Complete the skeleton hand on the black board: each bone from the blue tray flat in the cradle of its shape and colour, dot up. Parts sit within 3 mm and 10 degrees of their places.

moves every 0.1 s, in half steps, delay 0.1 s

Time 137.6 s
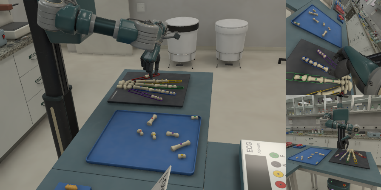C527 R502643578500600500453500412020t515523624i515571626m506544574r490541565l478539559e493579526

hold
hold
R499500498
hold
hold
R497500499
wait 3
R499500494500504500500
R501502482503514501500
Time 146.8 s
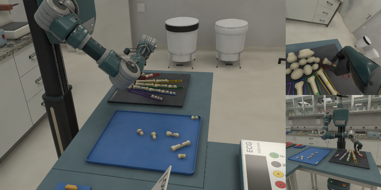C527 R482659616500600499459501591002t515534624i516557626m506545564r490543557l478541551e472614518

R498514501
R500508500
R498504501
hold
hold
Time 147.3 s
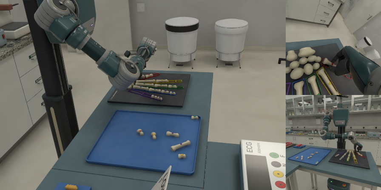C527 R482662617500600499458501591002t515534624i516557626m506545564r490543557l478541551e471615519

R498502501500500500500t500505499i501495499
Rt500501500i500501500
Rt500499500
Rt500499500i499502500
Rt500498500i499502500
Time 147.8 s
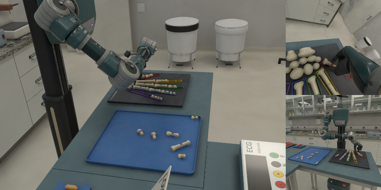C527 R482662617500600499458501591004t515533625i516559626m506545564r490543557l478541551e471615519

R498498501t500498500i499503500
R498484501t500491499i499511499m500500502r500499502l500499501
R500470496t500493500m500499506r500498506l501497503e518480492
R506468480502504499500t500495500i500506500m500499504r500499504l501498505e518480472
R512478455502508499500t500499500m500497505r500497504l501499503e505488449
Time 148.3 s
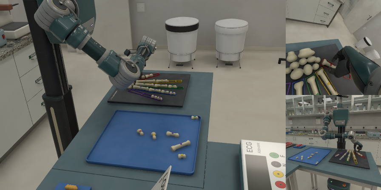C527 R482660616500600499458501591015t515526624i515567625m506545566r490542559l478540553e473614518

R520486423501516502500m500499504r500498503l500500502e489496419
R527490395501520502500m500499504r500499503l500500502
R532494378500524500500r500500502
R535496374500526500500m500501502r500500502l501500502
R536498373500526500500r500500502l501500502
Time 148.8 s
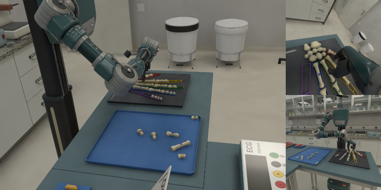C527 R487656599500600501469499595016t515525624i515569626m506542572r490540564l478539557e469611497

R536500373498526501500
R536502373498526501500m500501501
R537502375498526501500
R535500374498526501500
R535500374500526500500
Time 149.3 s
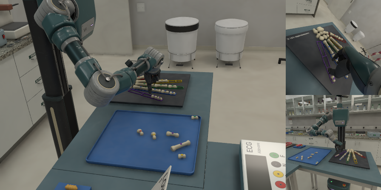C527 R497655561500600501495499600016t515525624i515569626m507544574r490540566l479539559e455606471

R535500374500526500500
R537502375498524501500
R537500375498524501500e456462452
R537500375498526501500e457462458
R536502373499528498500e460468466
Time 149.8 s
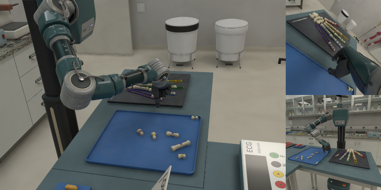C527 R506655528500600501517499599016t515525624i515569626m507544574r490540566l479539559e441597455

R535504374499526498500
R534508379498524501500
R532510388498522501500
R525514416500518500500
R515514442499512498500
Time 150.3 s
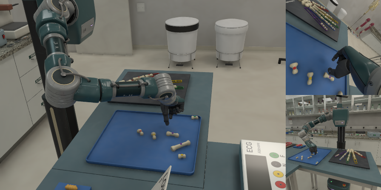C527 R515657496500600501539500592016t515525624i515569626m507544574r490540566l479539559e433591449

R506516475497506499500
R501516493
hold
R499504503500500500500
hold
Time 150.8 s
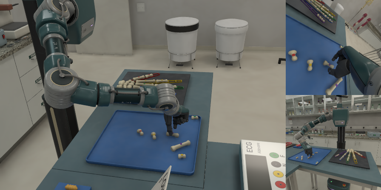C527 R517661487500600500544500590016t515525624i515569626m507544574r490540566l479539559e432592449

R497498503
hold
R499500503t500502500i500497500
R498512505t500505500i500495500
R498524505i500495500
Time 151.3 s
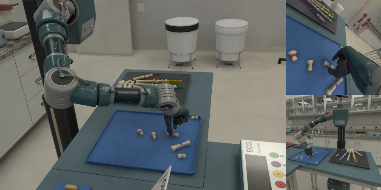C527 R517661488500600500544500590016t515525624i515569626m507544574r490540566l479539559e432592449

R497524503t500504500i500494500
R497516503t500504500i500494500
Ri501494500
Rt500504500i501494500
Rt500504500
